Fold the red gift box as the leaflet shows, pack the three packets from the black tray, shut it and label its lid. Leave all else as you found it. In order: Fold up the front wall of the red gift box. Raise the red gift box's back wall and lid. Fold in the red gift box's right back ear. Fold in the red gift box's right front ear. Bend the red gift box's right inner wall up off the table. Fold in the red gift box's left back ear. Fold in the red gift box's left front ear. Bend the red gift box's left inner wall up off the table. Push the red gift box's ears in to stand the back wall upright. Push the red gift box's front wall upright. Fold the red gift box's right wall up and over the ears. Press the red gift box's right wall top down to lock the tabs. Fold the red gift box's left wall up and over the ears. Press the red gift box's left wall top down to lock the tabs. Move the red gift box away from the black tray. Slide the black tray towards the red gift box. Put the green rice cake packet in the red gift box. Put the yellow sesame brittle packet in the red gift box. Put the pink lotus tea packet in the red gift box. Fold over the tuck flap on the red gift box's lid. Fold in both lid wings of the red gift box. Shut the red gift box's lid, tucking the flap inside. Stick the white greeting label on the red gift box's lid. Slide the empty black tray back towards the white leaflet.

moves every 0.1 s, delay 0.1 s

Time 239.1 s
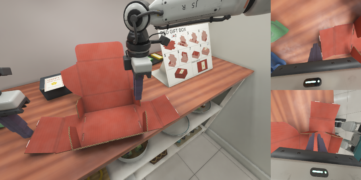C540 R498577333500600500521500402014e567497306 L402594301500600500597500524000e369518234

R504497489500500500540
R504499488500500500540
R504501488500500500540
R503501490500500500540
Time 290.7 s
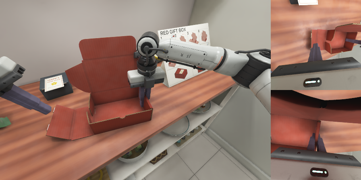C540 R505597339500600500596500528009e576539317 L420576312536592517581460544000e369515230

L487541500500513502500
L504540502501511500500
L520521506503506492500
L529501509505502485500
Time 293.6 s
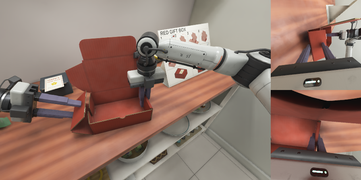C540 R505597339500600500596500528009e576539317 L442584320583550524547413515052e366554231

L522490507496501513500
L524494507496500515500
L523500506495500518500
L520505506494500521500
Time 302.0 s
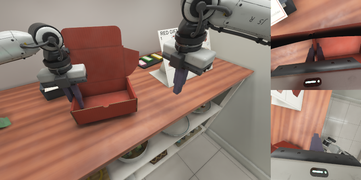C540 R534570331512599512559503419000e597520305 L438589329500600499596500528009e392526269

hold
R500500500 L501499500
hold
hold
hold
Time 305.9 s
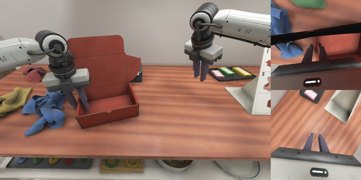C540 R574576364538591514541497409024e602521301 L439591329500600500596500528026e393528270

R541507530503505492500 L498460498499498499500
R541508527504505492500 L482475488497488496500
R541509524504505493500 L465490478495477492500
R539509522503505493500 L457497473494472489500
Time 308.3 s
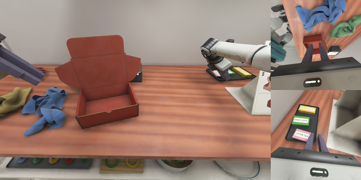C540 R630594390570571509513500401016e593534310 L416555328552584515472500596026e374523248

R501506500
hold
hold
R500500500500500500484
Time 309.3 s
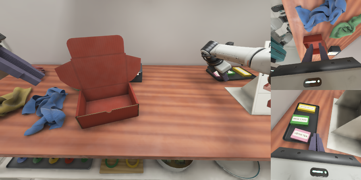C540 R631597390570571509513500401002e593535310 L416555328552584515472500596026e374523248

hold
R498500500
R492500499
R487500498
R490500499
hold
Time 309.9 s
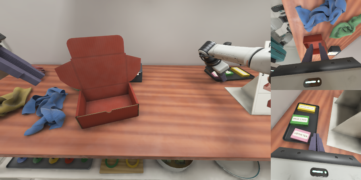C540 R627597389570571509513500401002e593535310 L416555328552584515472500596026e374523248

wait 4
R500499500
hold
hold
R491499499
R480499497
R468499496
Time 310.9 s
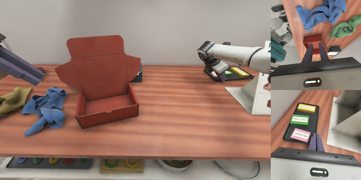C540 R625597389570571509513500401002e592535310 L416555328552584515472500596026e374523248

R460499495
R456499494
R457499494500499500500
R457499494
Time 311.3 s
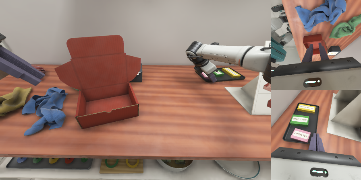C540 R609597387570571509513500401002e589533312 L416555328552584515472500596026e374523248

R457500493500499500500e484494506
R457500493
R458499492500499500500
R458500490500498500500
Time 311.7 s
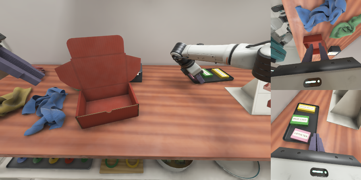C540 R590597384570571510514500401002e582532315 L416555328552584515472500596026e374523248

R459500487
R461499483500499500500
R463499479500498500500
R465499475e491493501
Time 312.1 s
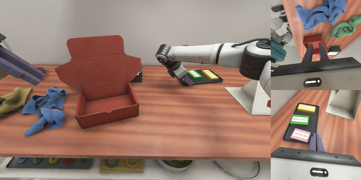C540 R572597378570570512516500401002e575531317 L416555328552584515472500596026e374523248

R467500472500498500500e490488501 Le500497497
R469499469500498500500e490486500
R472499466500498500500e491485499
R474500465499498500500e489485499
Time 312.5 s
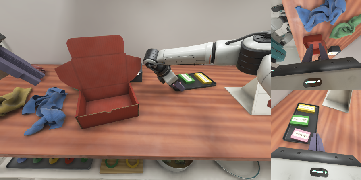C540 R557596366569570514520500402002e571527317 L416555328552584515472500596026e374522247

R476500466499498500500e488485499
R481500472e491490499
R487500481500499501514
R494500490
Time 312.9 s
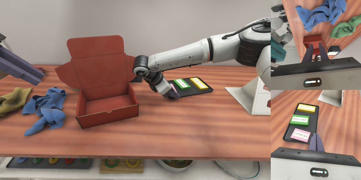C540 R548597352569570516523500403002e566521317 L416555328552584515472500596026e374522247

hold
R500500500
hold
hold
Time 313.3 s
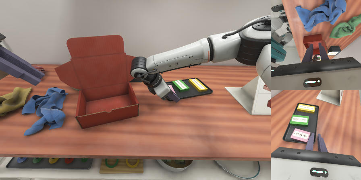C540 R545596349569571517523500403016e566521317 L416555328552584515472500596026e374522247

hold
R498488500e495486497
R496475499501502501500e496476493
R492469495505510509500e506476491
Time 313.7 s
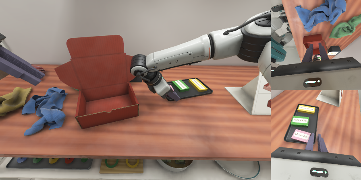C540 R545593349569571517523501403016e565518316 L416555328552584515472500596026e374522247

R489470492509520516500e515474487
R490470494511524520500e520475485
R493472499511525521540
R503486513511524521540
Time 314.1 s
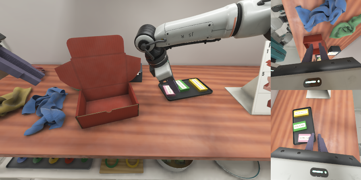C540 R541579346553584510492516402016e571507311 L416555328552584515472500596026e374522248

R514501526512524520540
R519509530512525520540
R519509530512524521540
R518509529512524520527
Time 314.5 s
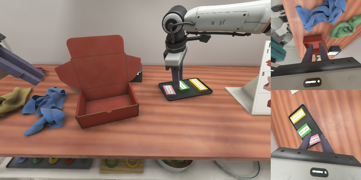C540 R546579357527596510450523417054e586509306 L416555328552584515472500596026e374522247

R517509528512524520500
R517509527512524520500
R516508526512524520500
R514508524512523520500
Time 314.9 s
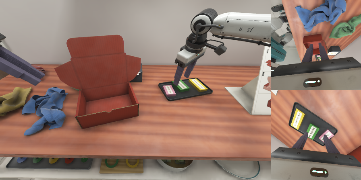C540 R554583369503598522417514446071e602517300 L416555328552584515472500596026e374522247

R513507520511522519500
R508503512507514512500
R502500504
hold
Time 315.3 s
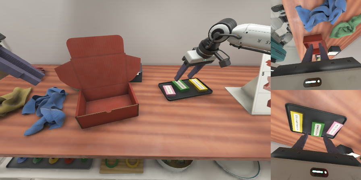C540 R558585376488593535404499471071e612524293 L416555328552584515472500596026e374522247

hold
hold
hold
R499515499501500500497e501500499
R498529498
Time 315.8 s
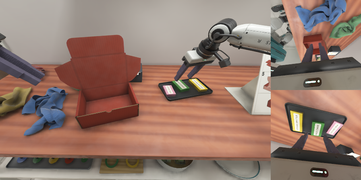C540 R558585376489593535404500470071e612524293 L416555328552584515472500596026e374522247

R499528499
R500520499
R500510499
hold
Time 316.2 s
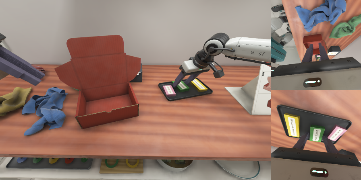C540 R558596376489593536404500470068e612527293 L416555328552584515472500596026e374522247

hold
R500500501500500500486
hold
hold
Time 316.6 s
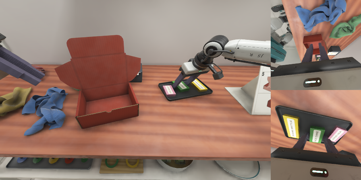C540 R558597376489593536404500470068e612527293 L416555328552584515472500596026e374522247

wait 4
R500500500500500500497
hold
hold
R499497499
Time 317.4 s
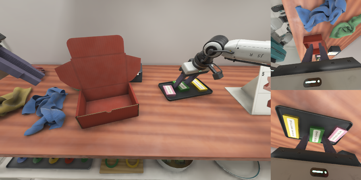C540 R558597376489593536404500470056e612527293 L416555328552584515472500596026e374522247

R495480497
R489463495
R475466488
R462479481
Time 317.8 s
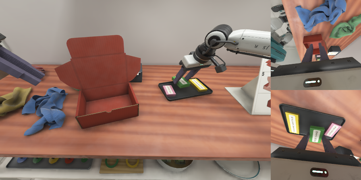C540 R554587374489592537404500471056e612525293 L416555328552584515472500596026e374522247

R456487478e484483510
R454488477
R453489476
R453490476499501500500
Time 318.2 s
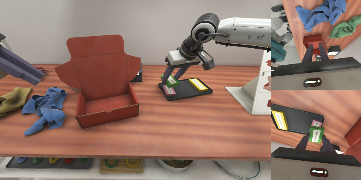C540 R535581364489592537404500471056e606518297 L416555328552584515472500596026e374522248

R453490477
R453490477e470481513
R454492479e467481512
R454494481e465485512
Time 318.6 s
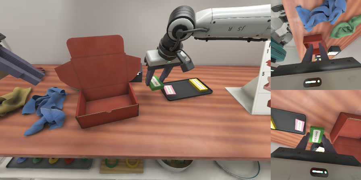C540 R514577354490593536404501472056e593510303 L416555328552584515472500596026e374522247

R455498484e463489511
R455500487e461490510
R457500488
R459500488
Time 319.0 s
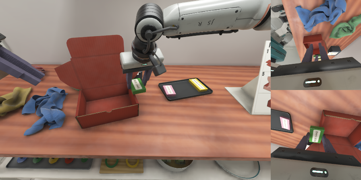C540 R494576347490593536404501472056e576504308 L416555328552584515472500596026e374522247

R462501489500501501500
R466501490
R479500494
hold
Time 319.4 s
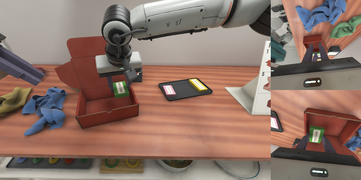C540 R478576342490593536404500473056e560503311 L416555328552584515472500596026e374522247

hold
hold
R500518501
R500537501
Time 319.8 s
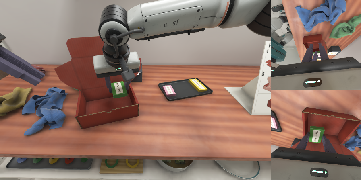C540 R478577342489593536404500473056e559503311 L416555328552584515472500596026e374522247

R501545501
R501541501e494514506
R500528500
R500513500501500500509
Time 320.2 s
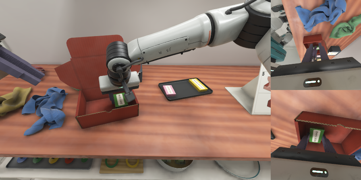C540 R478595343490593536404500473056e557509314 L416555328552584515472500596026e374522247

R500504500
R500501500
hold
hold
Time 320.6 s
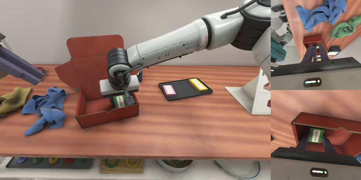C540 R478597343490592537404500473065e556511315 L416555328552584515472500596026e374522247

hold
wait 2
R500496500
R500479500
R501460500
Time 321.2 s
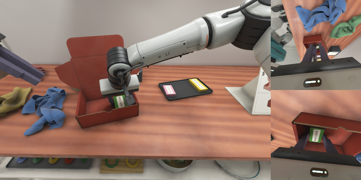C540 R478596343490592537404500473065e556510314 L416555328552584515472500596026e374522247

R505453499
R513457500
R529472501500501500500
R543488501 L500500500
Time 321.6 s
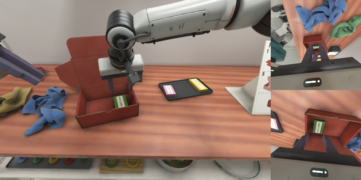C540 R482576343490592537404500473065e562503311 L416555328552584515472500596026e374522248

R551497500e547501489
R552499500499500499496e548504486
R552500501499501499500e548509484
R552501501e547512481
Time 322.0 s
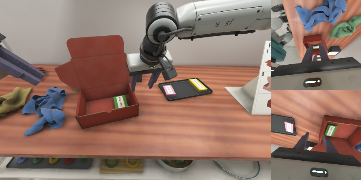C540 R502575343490592537404500473065e582504306 L416555328552584515472500596026e374522247

R552500501
R552500501
R551501503500501499500
R550502506
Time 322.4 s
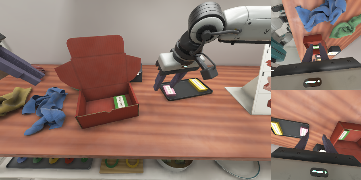C540 R527575344490593537403500474061e603511296 L416555328552584515472500596026e374522247

R546504514
R543506523500501500500
R540508527e514513486
R538509528500501499500
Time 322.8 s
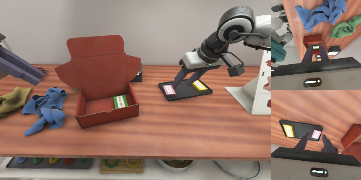C540 R548577351490593536403499475061e616522287 L416555328552584515472500596026e374522247

R536508528
R535509528
R535508527501501500500
R534507526
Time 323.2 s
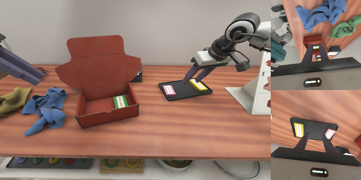C540 R562581362491593536403500475061e619526283 L416555328552584515472500596026e374522247

R532507524
R530507524500501499500
R529506523
R526505520
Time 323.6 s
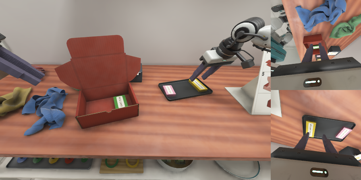C540 R576584373491593536403500476061e620528284 L416555328552584515472500596026e374522247

R516503511
R505501504
hold
hold
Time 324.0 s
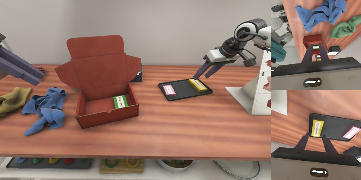C540 R583585379491593536403500477061e619529285 L416555328552584515472500596026e374522247

hold
hold
R498515499500501500500e501500498
R496528499500502501500e501503499
R497524499500502501500e501505500
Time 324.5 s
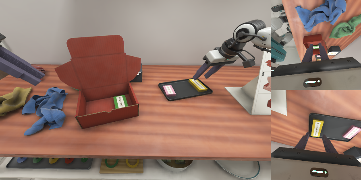C540 R583588378492593537403500477061e619528285 L416555328552584515472500596026e374522248

R499515499e501502499
R499510500e500501500
R499508500
R499505500
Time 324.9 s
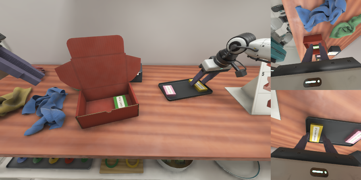C540 R582596378492593537402500479061e619530285 L416555328552584515472500596026e374522247

hold
hold
R500500500500500500485
hold
hold
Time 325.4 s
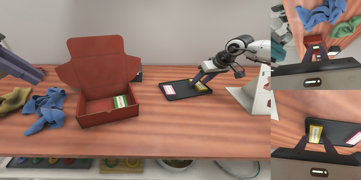C540 R582597378492593537402500479061e619530285 L416555328552584515472500596026e374522247

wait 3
R500500500500500500497
hold
R500497500
R496481498
R489465496
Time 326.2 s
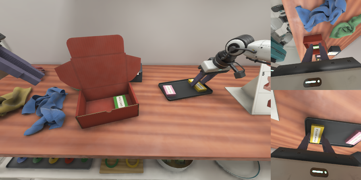C540 R582597378492593537402500479048e619530285 L416555328552584515472500596026e374522247

R475468491500499500500
R461480486
R454489484
R453492483500499500500e489487511
